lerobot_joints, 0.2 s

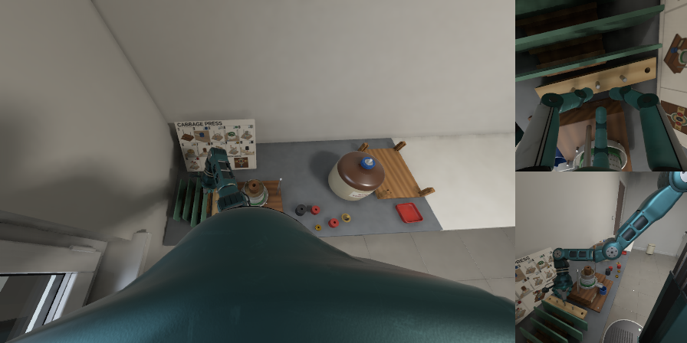R joints -14 29 56 35 -100 60, 493 169 96, 10 3 -99, 69 -72 4, 30, tips 0 -23 153, 20 12 152, -20 12 152. Torso joints 835. Base. Camera 96 -8 913, 49 -6 -87, -11 -99 0
{"j1.pos": -14.2, "j2.pos": 29.1, "j3.pos": 55.6, "j4.pos": 34.7, "j5.pos": -99.7, "j6.pos": 59.6, "grip.pos": 20, "thumb_x.pos": 0.0, "thumb_y.pos": -23.3, "thumb_z.pos": 152.6, "index_x.pos": 20.3, "index_y.pos": 11.7, "index_z.pos": 152.5, "middle_x.pos": -20.0, "middle_y.pos": 11.5, "middle_z.pos": 152.4, "t1.pos": 835.0, "forward.pos": 0.0, "left.pos": 0.0, "turn_left.pos": 0.0}

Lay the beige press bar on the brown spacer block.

{"j1.pos": -14.7, "j2.pos": 29.3, "j3.pos": 53.2, "j4.pos": 34.0, "j5.pos": -97.3, "j6.pos": 58.6, "grip.pos": 20, "thumb_x.pos": 0.0, "thumb_y.pos": -23.2, "thumb_z.pos": 153.0, "index_x.pos": 20.0, "index_y.pos": 12.0, "index_z.pos": 152.1, "middle_x.pos": -20.1, "middle_y.pos": 11.5, "middle_z.pos": 152.7, "t1.pos": 834.9, "forward.pos": 0.0, "left.pos": 0.0, "turn_left.pos": 0.0}
